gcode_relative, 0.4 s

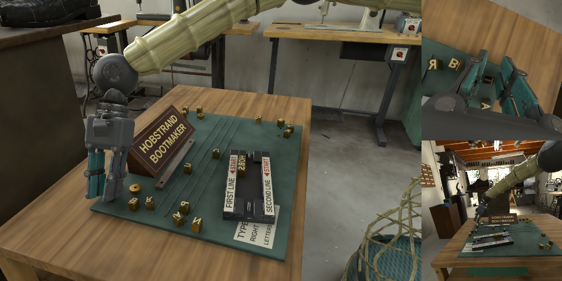R 910 338 51, -1 50 -87, 100 2 0, 25. Base. Camera 585 729 432, 22 -84 -50, -97 -25 0

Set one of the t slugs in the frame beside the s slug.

G91 G1 X-0.1 Y0.7 Z7.3 A0.0 B0.0 C0.0 S11.3
